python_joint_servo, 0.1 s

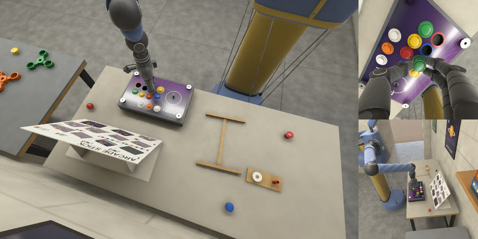R joints 102 69 -124 114 -68 -5 -86, 600 -504 102, -1 0 -100, -79 -61 1, 24, tips 0 -23 176, 15 24 178, -15 23 178. Torso joints 815. Base. Camera 971 -183 765, -36 -17 -92, -40 92 -1
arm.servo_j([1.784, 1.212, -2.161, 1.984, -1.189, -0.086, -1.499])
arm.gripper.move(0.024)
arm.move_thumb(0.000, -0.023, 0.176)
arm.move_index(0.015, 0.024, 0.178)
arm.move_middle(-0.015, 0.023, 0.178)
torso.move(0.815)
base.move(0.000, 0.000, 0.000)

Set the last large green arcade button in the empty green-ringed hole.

arm.servo_j([1.777, 1.208, -2.161, 1.982, -1.183, -0.089, -1.498])
arm.gripper.move(0.009)
arm.move_thumb(0.000, -0.016, 0.174)
arm.move_index(0.015, 0.018, 0.176)
arm.move_middle(-0.015, 0.017, 0.177)
base.move(0.000, 0.000, -0.001)
